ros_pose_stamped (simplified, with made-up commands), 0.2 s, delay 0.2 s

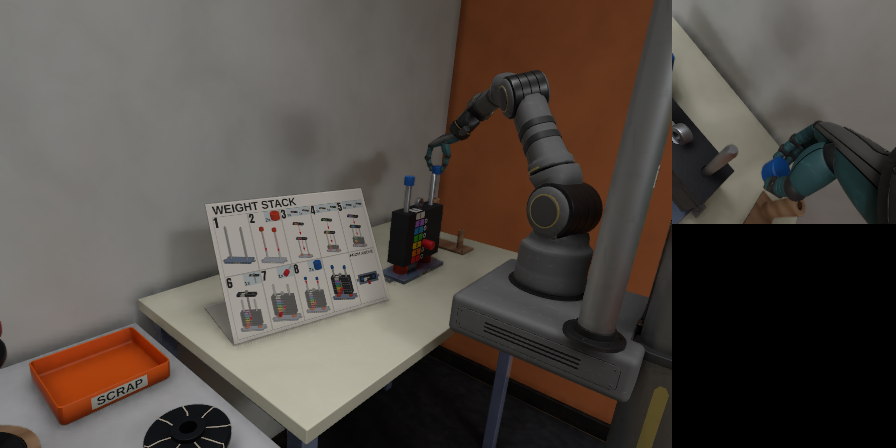R 506 -294 299, 1 0 -100, 100 9 1, 20, tips 12 20 104, 18 52 106, 4 53 105. Base. Camera -158 903 515, 63 -71 -30, -74 -67 5
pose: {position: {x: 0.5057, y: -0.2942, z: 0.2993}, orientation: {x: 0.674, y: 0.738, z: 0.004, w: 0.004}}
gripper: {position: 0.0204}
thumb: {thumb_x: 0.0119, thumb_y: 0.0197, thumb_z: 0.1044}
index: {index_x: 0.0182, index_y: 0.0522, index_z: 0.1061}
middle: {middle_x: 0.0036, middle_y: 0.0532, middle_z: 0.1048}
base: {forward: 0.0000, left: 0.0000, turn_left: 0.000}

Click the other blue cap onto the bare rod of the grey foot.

pose: {position: {x: 0.4835, y: -0.2413, z: 0.3218}, orientation: {x: 0.708, y: 0.706, z: 0.001, w: 0.003}}
gripper: {position: 0.0058}
thumb: {thumb_x: 0.0141, thumb_y: 0.0341, thumb_z: 0.1006}
index: {index_x: 0.0172, index_y: 0.0409, index_z: 0.1022}
middle: {middle_x: 0.0040, middle_y: 0.0496, middle_z: 0.1032}
base: {forward: 0.0000, left: -0.0001, turn_left: 0.000}
